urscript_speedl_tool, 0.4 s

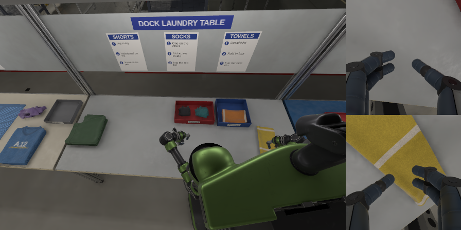R 695 1145 428, 7 100 -7, 68 -10 -73, 28, tips 0 -23 145, 12 22 147, -12 22 147. L 36 1111 499, 30 94 16, 83 -34 44, 28, tips 0 23 145, 12 -22 146, -12 -22 146. Base. Camera 1248, -4 83 55, 100 5 0

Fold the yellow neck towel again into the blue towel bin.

speedl(in_tool([0.009, 0.014, 0.002, -0.01, 0.01, 0.02]), a=5) # right
rq_move(198) # right
set_thumb([0.000, 0.000, 0.000]) # right
set_index([0.000, 0.000, 0.000]) # right
set_middle([0.000, 0.000, 0.000]) # right
speedl(in_tool([0.000, 0.000, 0.000, 0.00, 0.00, 0.00]), a=5) # left
rq_move(199) # left
set_thumb([0.000, 0.000, 0.000]) # left
set_index([0.000, 0.000, 0.000]) # left
set_middle([0.000, 0.000, 0.000]) # left
set_base([0.000, 0.014, 0.020])
